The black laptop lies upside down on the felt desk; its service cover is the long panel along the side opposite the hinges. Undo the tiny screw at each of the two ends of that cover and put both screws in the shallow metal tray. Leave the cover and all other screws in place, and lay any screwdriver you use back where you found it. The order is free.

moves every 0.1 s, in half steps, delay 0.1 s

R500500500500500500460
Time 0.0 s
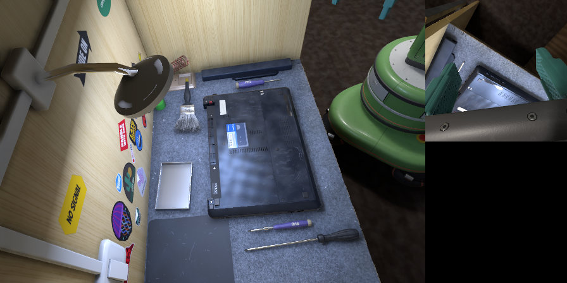C557 R569596390500600500576500435094e579546309

R497502490500502500460
R493508475500506500460
R483518446500514500500
R471526417500524500500
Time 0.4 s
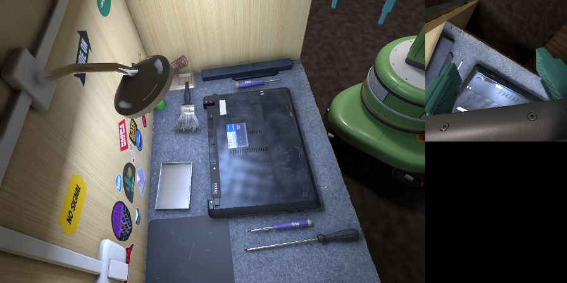C557 R567598386500600500574500432090e582548307

R464534396500528500460
R462538386500530500466e611536457
R462538382498532500500
R460538382498532502500
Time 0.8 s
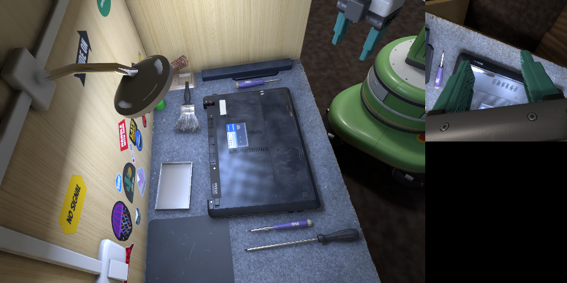C557 R560605364501600501558500419054e603557297

R458540383500532502500
R458538381500532500500e559514490
R460538380498534500500
R460538382498534502500
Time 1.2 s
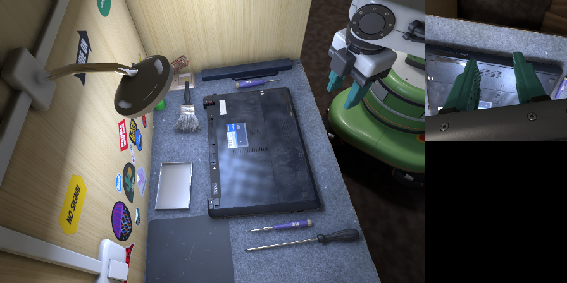C557 R552614339501600501538501407042e619562294

R460540382498530502500
R458540383498528500500e504504499
R458542383498522500500
R458544385498514500500
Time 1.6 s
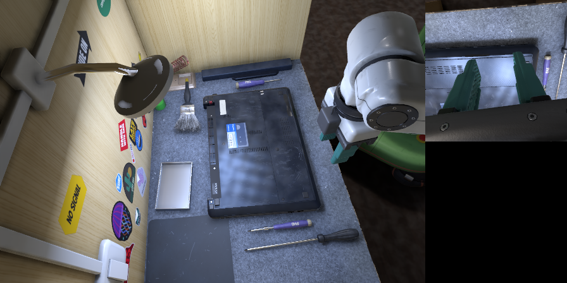C557 R544622314501600501517500401042e624565293

R459546391498508502500
R462546396e469512506
R468538415
R476526443
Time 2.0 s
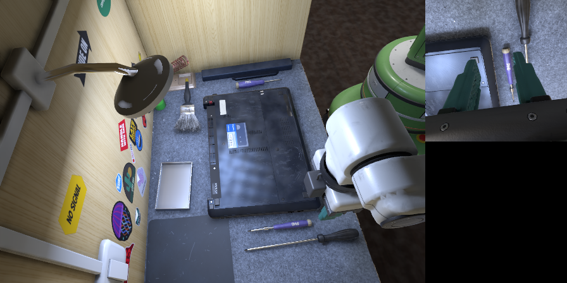C557 R536632290500600500512500401042e619568294

R484514470
hold
hold
hold
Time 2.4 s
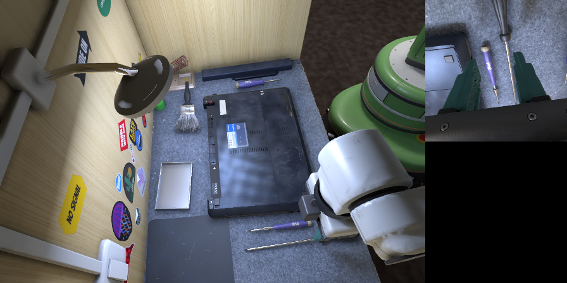C557 R534635285500600500512500401042e616570295

hold
R500500500
R500500500500500500497
hold
R500498502500500500496
hold
R500498500500500500497
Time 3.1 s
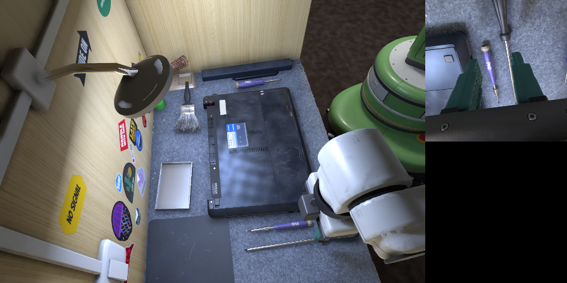C557 R534635285500600500512500401038e616570295

hold
R500500500500500500497
hold
R500500500500500500497
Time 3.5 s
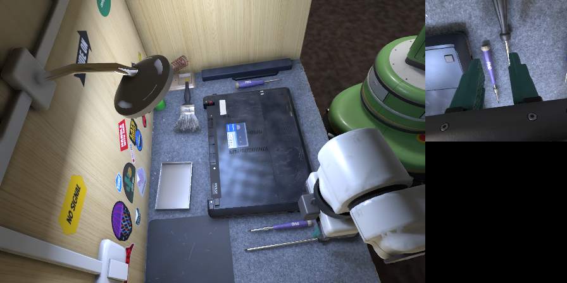C557 R534635285500600500512500401032e616569295

hold
R500500500500500500497
hold
R500498502500500500497
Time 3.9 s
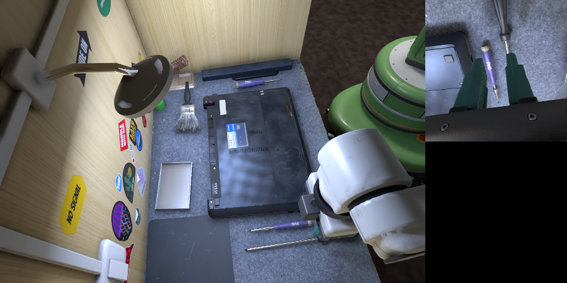C557 R534635285500600500512500401026e616570295

R500498502
R500498500500500500497
hold
R500500502
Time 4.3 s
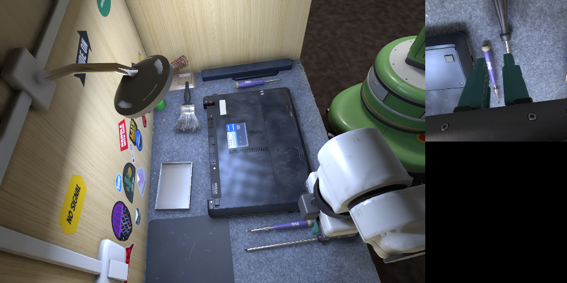C557 R534635285500600500512500401020e616570295

R502506512
R503516520
R503528520
R502540516
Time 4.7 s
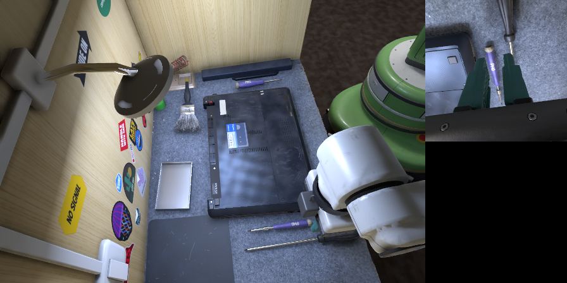C557 R534636287500600500512500401020e616571295

R501546510
R501546504
R500542500e497516504
R502534500
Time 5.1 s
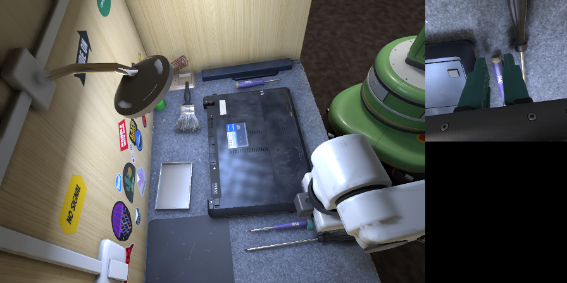C557 R534646289500600500512500401020e616576296

R500520500
R500512500
hold
hold
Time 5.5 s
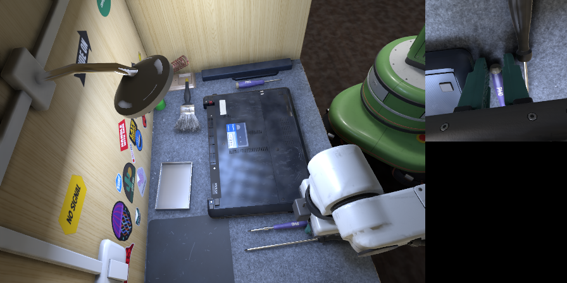C557 R534651289500600500512500401020e615578297

R500498500500500500497
hold
hold
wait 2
R500500502500500500497
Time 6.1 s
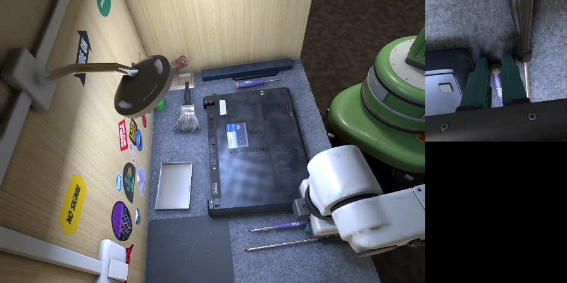C557 R534651289500600500512500401017e615578297

hold
R502500500500500500497
hold
hold
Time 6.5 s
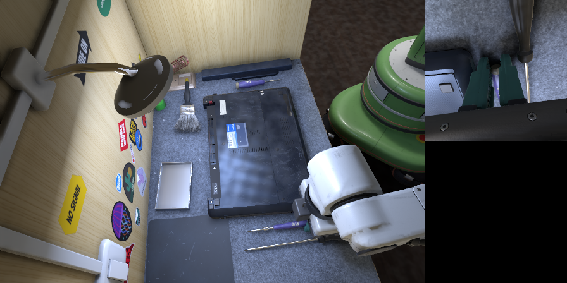C557 R534651289500600500512500401013e615578297

hold
hold
R500484500500500500496
R498468500498502500509
R498444498490512497500
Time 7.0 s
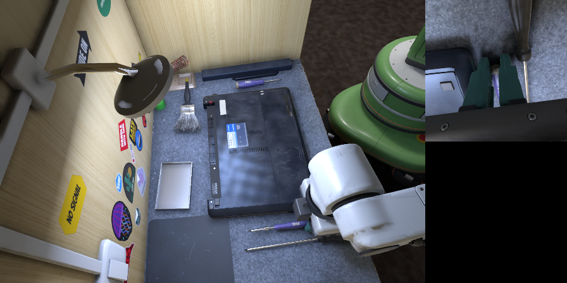C557 R534649289500600500512500401013e616578297

R496428499477524495500
R491418495462540491500e478416489
R487418492453552484500
R487426492448556477500
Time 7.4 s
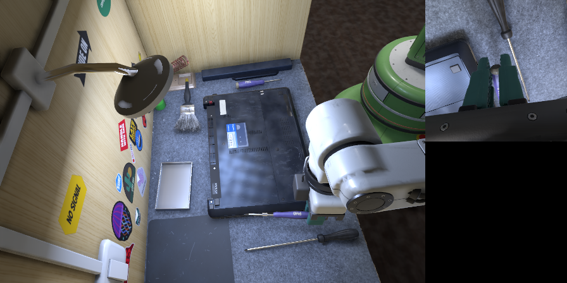C557 R533634288503598479489480403013e614566295

R487436492448556471500
R487442492447554467500
R487446492448550461500
R487452494450546456500e426436534
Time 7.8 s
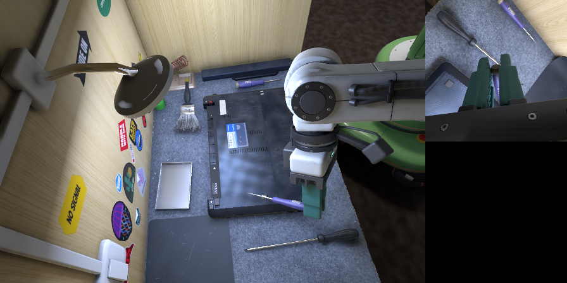C557 R530621286507581442446454429014e603549297

R485458494451542452500
R487464492451536448500
R487474494450532444500
R487482494450526440500
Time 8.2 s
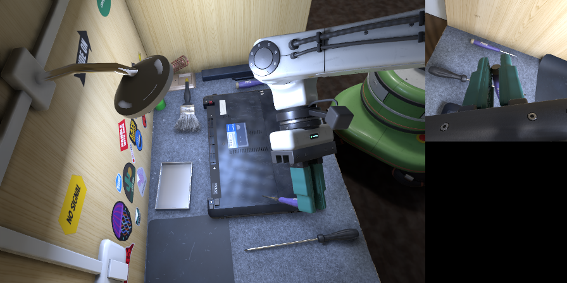C557 R527613284510552415414462467014e588539305

R487492494452520440500e417512558
R487508496459514447500
R492520497468508458500
R496532499483504476500
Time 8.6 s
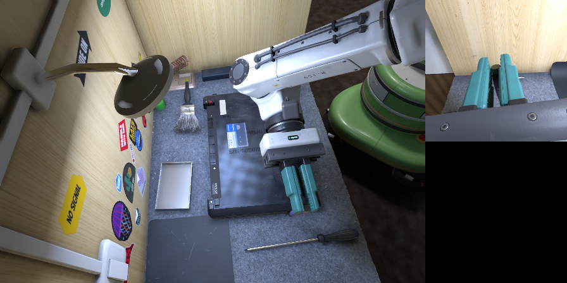C557 R525612283512517402401494487014e571541316

R498536500
R501528504
R501518506
hold
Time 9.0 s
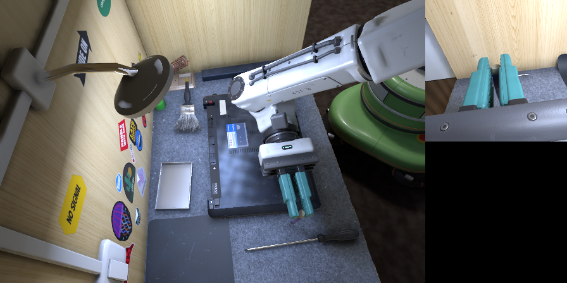C557 R524619283512511401401500488014e567548319

R500504502
R500504502
hold
R501504504
R498506516506500501500
R496508531510500501500
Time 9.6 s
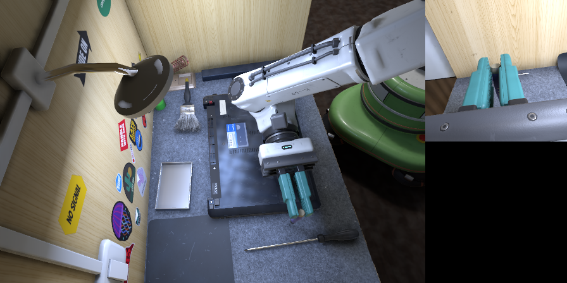C557 R524619284512510401401500488014e566549319

R495510537512500500500
R497512537514500502500
R498512529523500503500
R498512518535500505500
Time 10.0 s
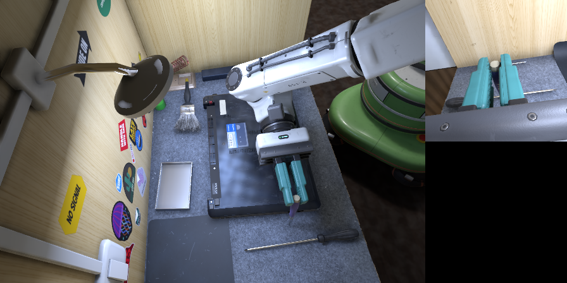C557 R523620290511517402401500488014e566549320

R501510508545500506500e544464464
R500510502551500505500
R500508500553500505500
R500508500555500507500
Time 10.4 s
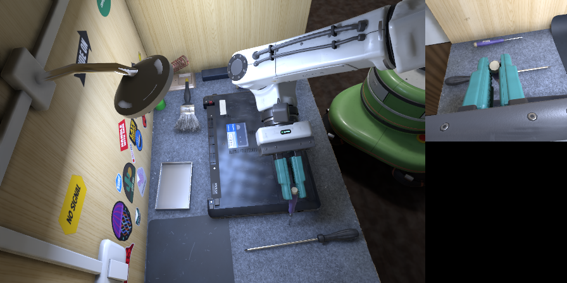C557 R523622293510546412401500488014e573544313

R502508500555500507500
R500506500553500507500
R500506502553500505500
R500508502553500505500
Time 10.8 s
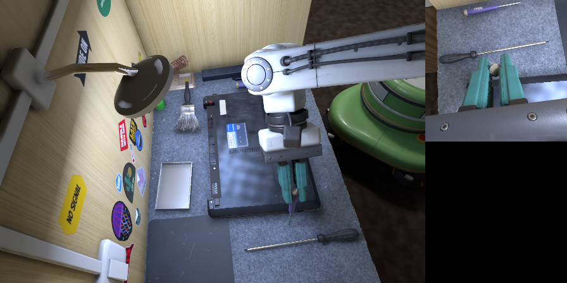C557 R523624293508577436401500488014e588542304

R500508500553500507500
R500508500551500507500e549530477
R500506500543500506500
R500506500531500504500
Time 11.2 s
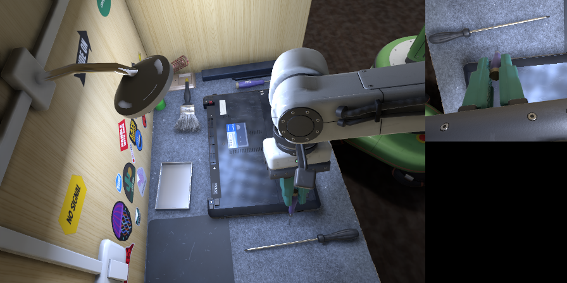C557 R523625293504595469401500488014e599547298

R502504500516500502500
hold
hold
R500504500500500500490
